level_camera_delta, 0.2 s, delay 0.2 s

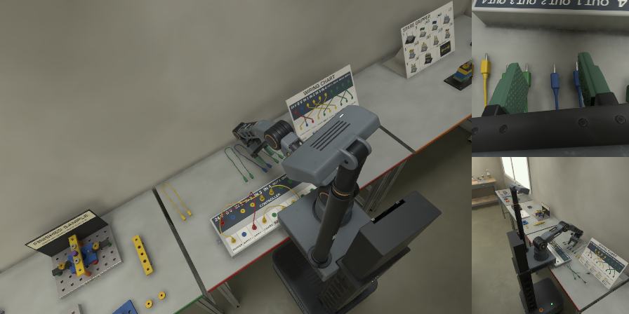R -4 1214 852, 63 51 -59, -68 0 -73, 60. Base. Camera 1287, -11 81 58, 99 13 0

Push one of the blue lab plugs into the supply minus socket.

R501513501500501500461
